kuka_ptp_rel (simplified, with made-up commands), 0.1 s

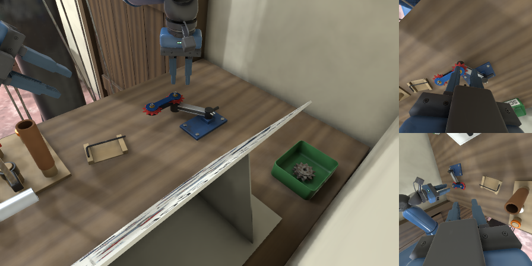R joints 8 -8 122 50 -109 10, 379 -96 1035, 5 72 -69, 4 -69 -72, 30. L joints -4 -11 117 0 -106 143, 362 196 927, 0 1 -100, 65 76 0, 26. Torso joints 797. Base. Camera 808 -184 1276, -51 53 -68, 68 73 6

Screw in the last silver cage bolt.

L: PTP_REL {A1 -1.46, A2 0.39, A3 -0.96, A4 -0.46, A5 0.41, A6 5.49}
